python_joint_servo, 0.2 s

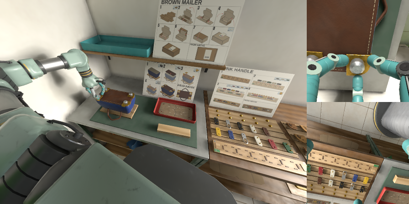R joints 112 73 -82 126 -120 140 95, 330 -349 1117, 0 0 -100, 0 100 0, 142, tips 0 -82 147, 71 41 146, -71 41 146. L joints 20 97 -28 95 126 -98 80, 335 601 958, 0 -1 -100, -66 -75 1, 34, tips 0 25 146, 22 -12 146, -21 -13 146. Torso joints 373. Base. Camera 93 41 1409, 60 35 -72, 50 -86 0
right.servo_j([1.954, 1.267, -1.427, 2.205, -2.097, 2.435, 1.652])
right.gripper.move(0.142)
right.move_thumb(0.000, -0.082, 0.147)
right.move_index(0.071, 0.041, 0.146)
right.move_middle(-0.071, 0.041, 0.146)
left.servo_j([0.343, 1.686, -0.483, 1.657, 2.196, -1.709, 1.402])
left.gripper.move(0.034)
left.move_thumb(0.000, 0.025, 0.146)
left.move_index(0.022, -0.012, 0.146)
left.move_middle(-0.021, -0.013, 0.146)
torso.move(0.373)
base.move(0.000, 0.000, 0.000)

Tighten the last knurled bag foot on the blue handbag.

right.servo_j([1.953, 1.268, -1.426, 2.206, -2.097, 2.435, 1.652])
left.servo_j([0.250, 1.715, -0.427, 1.657, 2.201, -1.654, 2.048])
left.move_index(0.023, -0.012, 0.146)
left.move_middle(-0.022, -0.012, 0.146)
